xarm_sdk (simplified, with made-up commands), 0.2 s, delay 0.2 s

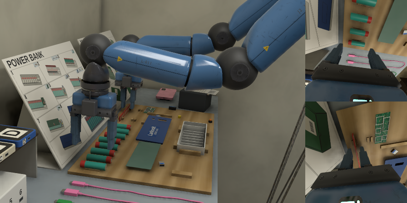R 648 -205 36, 0 0 -100, -100 0 0, 24. L 621 280 83, 0 0 -100, -100 1 0, 78. Base. Camera 359 1089 435, 14 -95 -28, -98 -17 7
right.set_servo_cartesian([648.4, -205.0, 36.1, 179.9, 0.1, -90.3])
right.set_gripper_position(217)
left.set_servo_cartesian([620.7, 279.6, 83.3, -179.9, -0.1, -90.4])
left.set_gripper_position(705)
base.move(0.0, 0.0, 0.0)

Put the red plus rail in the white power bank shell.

right.set_servo_cartesian([648.5, -205.0, 36.2, 180.0, 0.1, -90.3])
right.set_gripper_position(0)
left.set_servo_cartesian([620.8, 279.5, 83.3, -179.9, -0.1, -90.4])
base.move(-0.1, 0.0, 0.0)
